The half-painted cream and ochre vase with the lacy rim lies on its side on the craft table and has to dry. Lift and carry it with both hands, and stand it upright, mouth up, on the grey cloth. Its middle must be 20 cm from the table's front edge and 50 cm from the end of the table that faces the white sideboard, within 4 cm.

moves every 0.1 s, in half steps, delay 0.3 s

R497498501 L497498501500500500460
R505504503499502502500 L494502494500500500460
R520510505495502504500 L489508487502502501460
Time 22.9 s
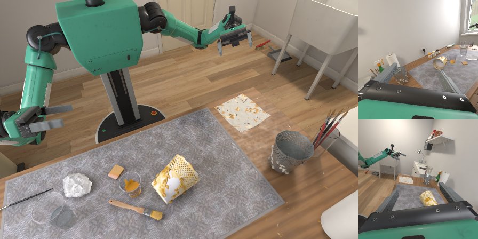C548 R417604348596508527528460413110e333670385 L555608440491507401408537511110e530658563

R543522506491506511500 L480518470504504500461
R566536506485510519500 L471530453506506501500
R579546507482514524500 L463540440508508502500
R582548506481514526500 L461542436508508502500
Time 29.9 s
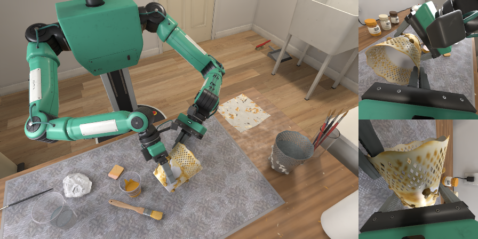C548 R486663327536577446536436432100e376638366 L493659352446556437426503567005e541656473

R518496545520500473500 L509474536522504474500
R520498546520498473500 L509478536522502474500
R520500546520498473500 L508480535520502473500
R520502546520500473500 L508482535520504473500e506454473
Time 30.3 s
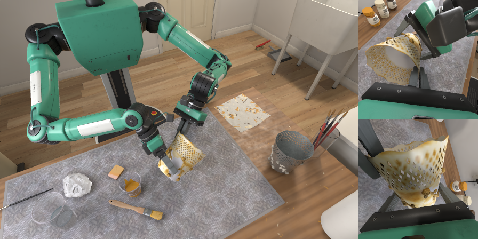C548 R491661337552575460521443420100e373645368 L496652361460577450428508569005e546644470

R520502546520500473500 L506484534523504472500e503454471
R521502547520500473500 L506486534523502472500
R521502547519500472500 L506488534520502473500
R523504548519500472500 L506490534522502474500
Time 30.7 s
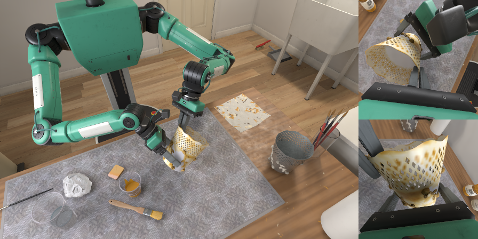C548 R495661346567569471509454412100e371653372 L498648368477590464431510572005e548635465

R523506548520500473500e502552540 L507494532522502474500
R523506548520500473500 L505496531523504472500e496456475
R523508548519500472500 L505500531522504474500e500446479
R525508549520500470500 L504502533522502474500e499444481
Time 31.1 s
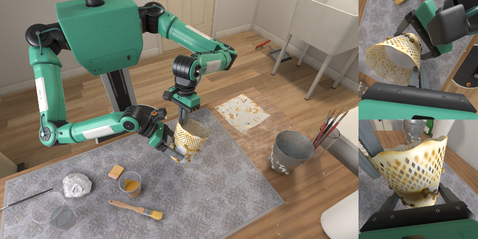C548 R500663356579558480500467405100e370662378 L500646375496598480434512574005e548627460

R524512551519500472500 L504508533522502474500e497450482
R525514549519500472500 L504512533522502474500e493450480
R523522548517500475500 L504522533518502476500e495458485
R520528542512502479500 L505530531515502481500e496470491
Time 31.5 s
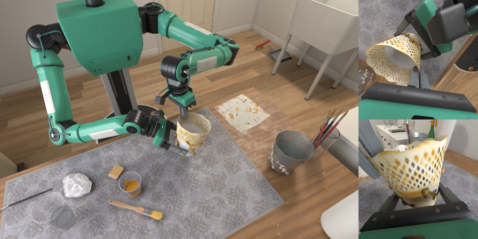C548 R504665364588545487495482402100e370674388 L502646381513599494437513577005e548617455

R513528529507502488500 L504530521510502490500e499482497
R506522517 L500526512e502488501
R500510507 L497516505
hold
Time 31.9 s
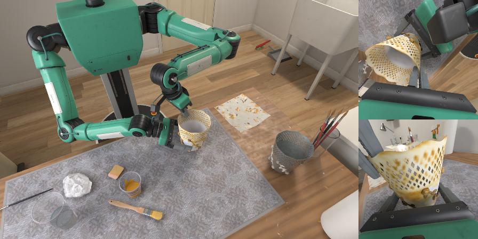C548 R510671374596528492492499400100e371682399 L503650388533594509441513579005e547608453

hold
L497500501
R501496503 L497502501
R501504503498500496500 L496508500501500498500
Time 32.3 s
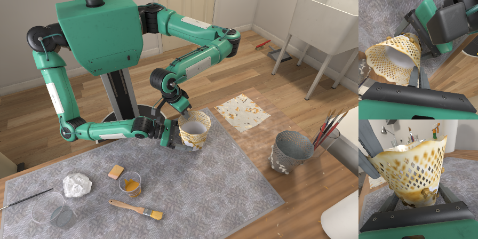C548 R511675376596526492492501400100e371684401 L504654390535593511441513580005e547606453

R501510503 L496516500e495492493
R499512502498500496500 L496518500501500498500e495484493
R501508503498500496500 L496514500501500498500e495484493
R501506503 L496510500e493488492
R498506503 L496510500e498492496
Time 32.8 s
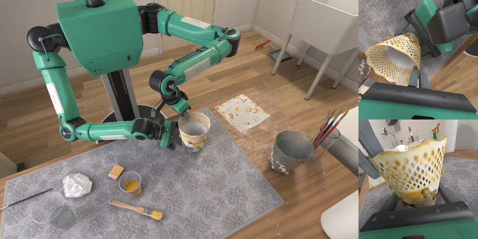C548 R511677376597525492492501400100e370685402 L504656389536593511441514580005e547605452

L497508498
R499502502
hold
hold
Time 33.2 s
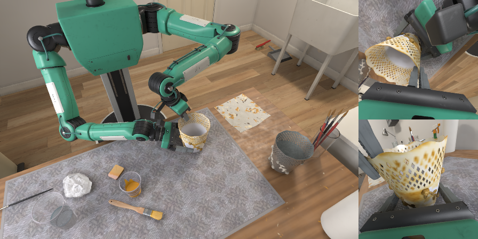C548 R511678376597524492492501400100e370684401 L504658390538592511441515580005e547602451

R496500502498500499510 L497504498502500501540
L497504498502500501540
L496502500501500503540
L497496501501500503536
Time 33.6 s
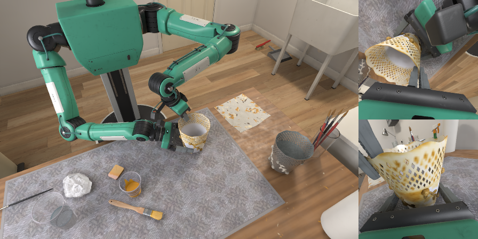C548 R511678376597523493492501400101e370684401 L504658390538592511442515580005e546602451

hold
R497504501
R492504502 L494492499
R483500502 L489480498e498502496
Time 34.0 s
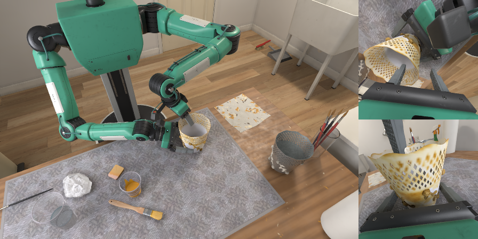C548 R511677376597523492492500400110e370684401 L504658389537592511441513580066e546602451

R462494501 L484460500497502498500e496522495
R441482503 L479440504489506498500e498532499
R426470508 L483430513479508500500e510526515
R421464510 L492430526472512500500e522524534
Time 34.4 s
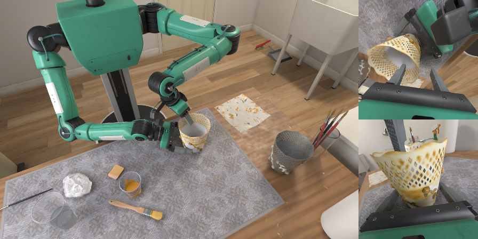C548 R509678377597523492492500400110e368685402 L503656389537592511441513580066e546602451

R422454508 L502440540468514500500e531522550
R423456509 L510456554466514499500e536526565
R439462506 L514472556470510499500e536524569
R459468504 L513482545479506500500
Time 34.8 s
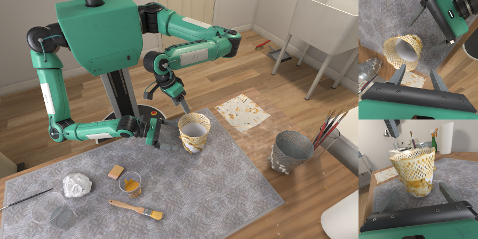C548 R494671378597523492492500400110e356686402 L500642392537593493447526581066e548608454

R476480502 L510492527491504499500
L505498512
L498498503500500500500
L497498501
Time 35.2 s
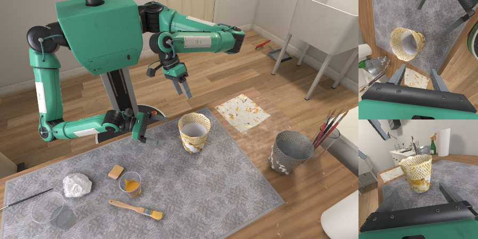C548 R482664379597523492492500400110e345685401 L503636403536590474453542578066e556611468

hold
hold
hold
hold
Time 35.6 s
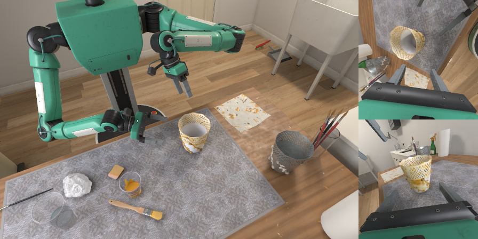C548 R482664379597523492492500400110e344685401 L503636403536589473453542578066e557611470

hold
hold
hold
hold
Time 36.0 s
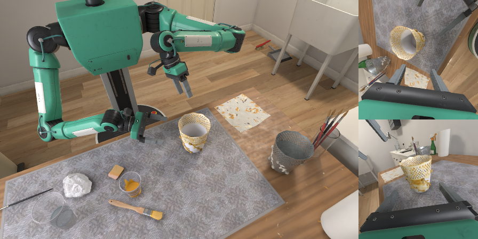C548 R482664379597523492492500400110e344685401 L503636403536590473453542578066e557611470

hold
hold
hold
hold
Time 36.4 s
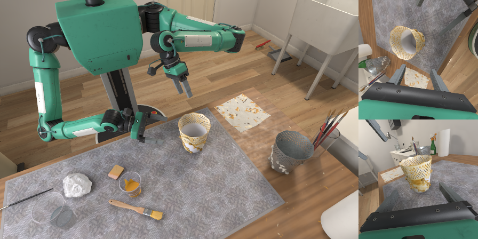C548 R482664379597523492492500400110e344685401 L503636403536590473453542578066e557611470

done
